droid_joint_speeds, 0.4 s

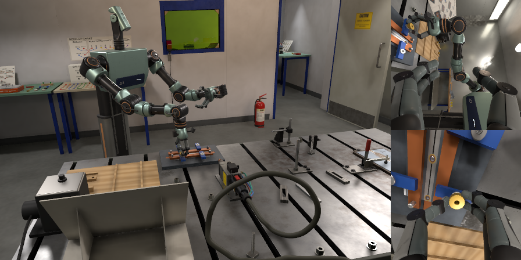R joints 46 -12 48 -8 -95 30, 632 -123 67, 0 0 -100, 93 -38 0, 20, tips 0 -19 145, 12 18 146, -12 18 146. L joints 30 19 74 107 -99 100, 546 145 295, -6 -100 -4, -7 -3 100, 64, tips 0 41 146, 12 -40 147, -12 -40 147. Torso joints 774. Base. Camera 1572 -1182 707, -58 74 -34, 79 61 -4

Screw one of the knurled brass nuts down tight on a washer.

[0.03, 0.00, -0.06, 0.00, 0.02, 2.14, 0.96, 0.000, 0.000, 0.000, 0.000, 0.000, 0.000, 0.000, 0.000, 0.000, 0.00, 0.00, 0.00, 0.00, 0.00, 0.00, 0.49, 0.000, 0.000, 0.000, 0.000, 0.000, 0.000, 0.000, 0.000, 0.000, 0.000, 0.000, 0.000, 0.000]
